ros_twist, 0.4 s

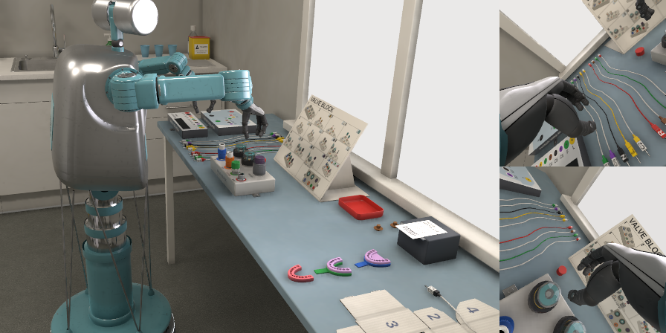R 559 6 142, 0 -1 -100, 95 33 -1, 43, tips 15 18 124, 24 76 125, 6 76 125. L 453 308 165, 0 0 -100, -100 0 0, 34, tips 15 -22 124, 24 -72 125, 6 -71 125. Base. Camera -140 -1689 716, 35 86 -36, 93 -36 3

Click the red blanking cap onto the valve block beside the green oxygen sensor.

right_twist: {linear: {x: 0.121, y: 0.079, z: -0.081}, angular: {x: 0.00, y: 0.00, z: 0.67}}
right_gripper: {position: 0.043}
right_thumb: {thumb_x: 0.000, thumb_y: 0.000, thumb_z: 0.000}
right_index: {index_x: 0.000, index_y: 0.000, index_z: 0.000}
right_middle: {middle_x: 0.000, middle_y: 0.000, middle_z: 0.000}
left_twist: {linear: {x: 0.000, y: 0.000, z: 0.000}, angular: {x: 0.00, y: 0.00, z: 0.00}}
left_gripper: {position: 0.034}
left_thumb: {thumb_x: 0.000, thumb_y: 0.000, thumb_z: 0.000}
left_index: {index_x: 0.000, index_y: 0.000, index_z: 0.000}
left_middle: {middle_x: 0.000, middle_y: 0.000, middle_z: 0.000}
cmd_vel: {linear: {x: 0.000, y: 0.000}, angular: {z: 0.000}}
